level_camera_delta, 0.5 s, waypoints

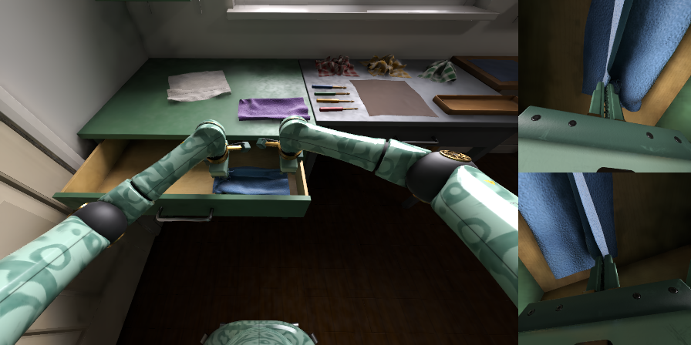R 87 507 413, -2 97 24, 1 -24 97, 2. L -120 513 403, 2 97 24, 1 24 -97, 4. Base. Head 0 52. Camera 1193, 0 79 61, 100 0 0

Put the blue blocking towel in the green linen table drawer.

R501520520505500500498 L500517518505500500503
